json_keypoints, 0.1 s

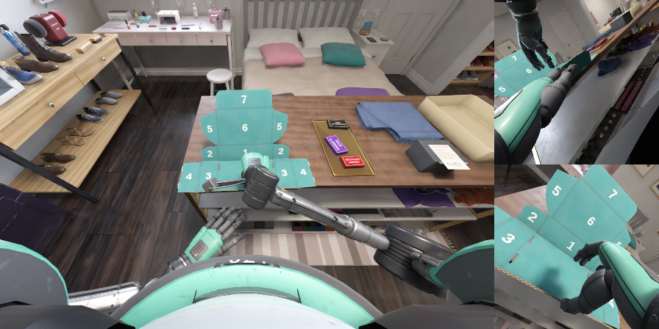R 378 -6 920, 17 0 -98, 98 5 17, 71, tips 15 4 124, 23 90 125, 7 89 125, -10 40 66, -21 39 59. L 204 57 815, 34 -40 -85, -67 53 -52, 29, tips 56 -104 74, 27 -143 97, 4 -152 104, -18 -145 97, -40 -123 85. Base. Head 0 52. Camera 96 0 1374, 58 0 -81, 0 -100 0
{"right": {"points": [357.1, -5.7, 1037.8, 333.3, -8.4, 911.7, 422.6, -4.1, 927.5], "thumb": [14.9, 3.9, 124.1], "index": [23.5, 89.9, 125.2], "middle": [6.7, 89.3, 125.3], "ring": [-9.9, 40.1, 66.3], "little": [-20.9, 38.9, 59.5]}, "left": {"points": [163.6, 105.5, 917.5, 187.9, 70.1, 802.8, 220.6, 44.4, 828.0], "thumb": [55.9, -103.7, 74.3], "index": [26.9, -143.0, 97.2], "middle": [4.2, -151.8, 104.4], "ring": [-17.8, -144.9, 97.1], "little": [-39.7, -122.9, 85.3]}, "base": [0.0, 0.0, 0.000], "head": [-0.001, 0.900]}

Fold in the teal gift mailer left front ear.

{"right": {"points": [357.3, -5.6, 1037.7, 333.6, -8.3, 911.6, 422.7, -4.0, 927.3], "thumb": [15.1, 3.6, 123.6], "index": [23.5, 90.2, 125.2], "middle": [6.7, 89.5, 125.4], "ring": [-9.2, 40.2, 65.9], "little": [-20.6, 38.9, 59.5]}, "left": {"points": [181.3, 121.7, 921.5, 191.8, 81.2, 806.4, 225.2, 53.8, 829.5], "index": [27.0, -142.7, 97.4], "middle": [3.4, -154.3, 100.6], "ring": [-18.1, -144.4, 97.4], "little": [-40.0, -122.3, 85.8]}, "base": [-0.1, 0.1, 0.000]}
